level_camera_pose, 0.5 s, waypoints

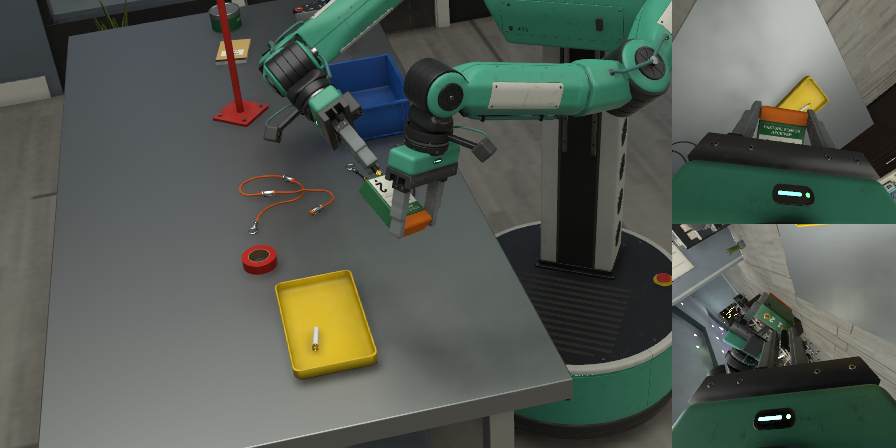R -38 842 1349, 54 46 -70, 4 82 57, 16. L 22 890 1248, -22 96 -19, -66 -29 -69, 65. Camera 1077, -6 58 82, 99 11 0
R491710587554546430504582557016 L505723562478596481434471431065

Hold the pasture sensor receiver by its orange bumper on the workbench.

R491711587553547429577507563016 L505722562478596481434471431055
